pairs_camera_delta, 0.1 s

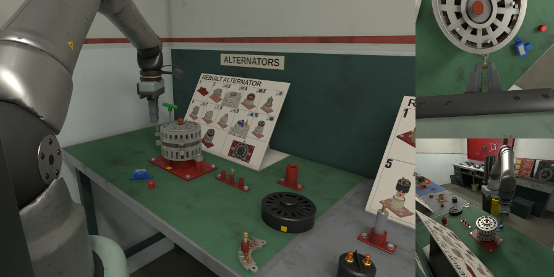R -172 -66 946, 1 95 32, -14 32 -94, 9. Base. Camera 404, -1 -95 -32

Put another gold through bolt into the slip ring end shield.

position x=+1 y=+5 z=+2 grip=-9 | base forward=+0 left=+0 turn_left=+0.0
